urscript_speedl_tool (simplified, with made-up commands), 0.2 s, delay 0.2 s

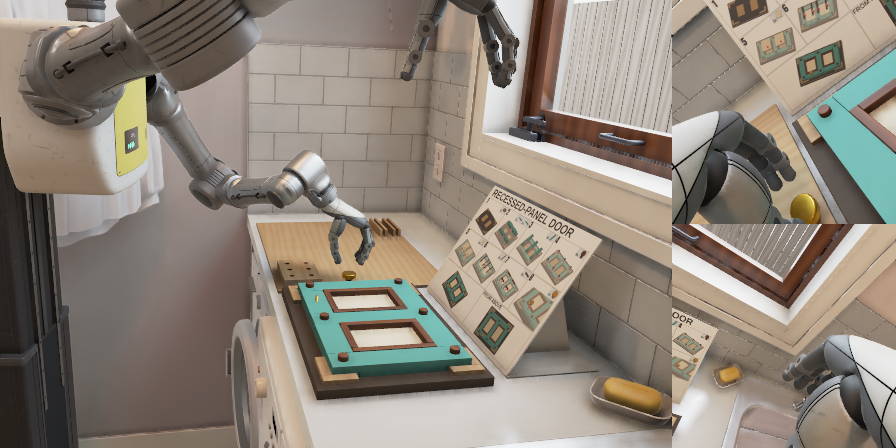R 157 32 840, 0 100 0, 100 0 -5, 104, tips 9 -10 133, 25 112 135, 7 113 135, -11 113 131. L 54 484 1371, 0 100 0, -98 0 -21, 35, tips 14 -25 134, 25 -77 135, 7 -76 135, -12 -78 132. Base. Camera 560, 1 28 96, 100 -5 0

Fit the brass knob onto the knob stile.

right: speedl(in_tool([0.001, -0.002, -0.001, 0.00, 0.00, 0.00]), a=5)
right: rq_move(0)
right: set_thumb([0.000, 0.000, 0.000])
right: set_index([0.000, 0.000, 0.000])
right: set_middle([0.000, 0.000, 0.000])
right: set_ring([0.000, 0.000, 0.000])
left: speedl(in_tool([-0.003, -0.002, 0.071, 0.00, 0.00, 0.00]), a=5)
left: rq_move(167)
left: set_thumb([0.000, 0.000, 0.000])
left: set_index([0.000, 0.000, 0.000])
left: set_middle([0.000, 0.000, 0.000])
left: set_ring([0.000, 0.000, 0.000])
set_base([0.000, 0.000, 0.00])
